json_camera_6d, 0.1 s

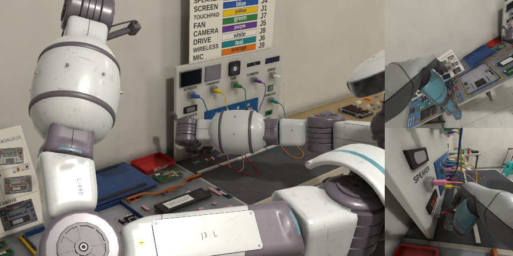R 16 95 2032, -27 55 79, 87 -21 45, 0, tips 24 44 133, 27 71 135, 9 56 78. L -247 -40 1167, -1 93 38, 63 30 -72, 119, tips 21 14 152, 30 -130 154, 6 -130 154. Base. Camera 887, 1 -93 -38
{"right": {"position": [0.016, 0.095, 2.032], "rotation": [-0.414, -0.806, 0.423, 0.869, -0.212, 0.448], "gripper": 0.000, "thumb": [0.024, 0.044, 0.133], "index": [0.027, 0.071, 0.135], "middle": [0.009, 0.056, 0.078]}, "left": {"position": [-0.247, -0.040, 1.167], "rotation": [0.779, -0.225, 0.584, 0.626, 0.301, -0.719], "gripper": 0.119, "thumb": [0.021, 0.014, 0.152], "index": [0.030, -0.130, 0.154], "middle": [0.006, -0.130, 0.154]}, "base": [0.000, 0.000, 0.000]}

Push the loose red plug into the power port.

{"right": {"position": [0.015, 0.094, 2.034], "rotation": [-0.415, -0.806, 0.423, 0.868, -0.211, 0.450], "gripper": 0.000, "thumb": [0.025, 0.051, 0.130], "index": [0.029, 0.064, 0.132], "middle": [0.009, 0.056, 0.078]}, "left": {"position": [-0.247, -0.040, 1.167], "rotation": [0.780, -0.225, 0.584, 0.626, 0.302, -0.719], "gripper": 0.119, "thumb": [0.021, 0.014, 0.152], "index": [0.030, -0.130, 0.154], "middle": [0.006, -0.130, 0.154]}, "base": [0.000, 0.000, 0.000]}
